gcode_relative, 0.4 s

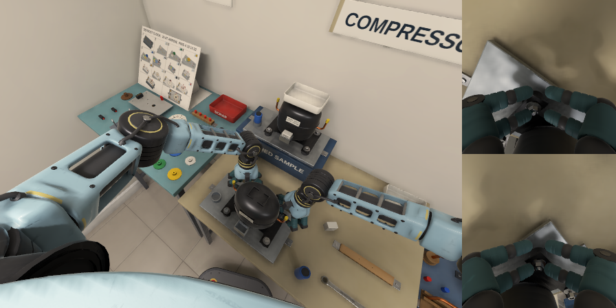R 382 -127 828, -7 14 -99, -88 -47 0, 15, tips 19 -15 109, 19 15 109, -19 15 109, -19 -15 109. L 459 39 830, -15 -3 -99, 24 -97 -1, 14, tips 19 15 109, 19 -15 109, -19 -17 109, -19 15 109. Base. Camera 123 16 1494, 58 13 -80, 22 -97 0

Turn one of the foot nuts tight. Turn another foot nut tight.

T1 G91 G1 X0.9 Y-0.4 Z-0.5 A0.0 B0.0 C0.0 S14.7
T2 G91 G1 X-22.1 Y5.1 Z-0.5
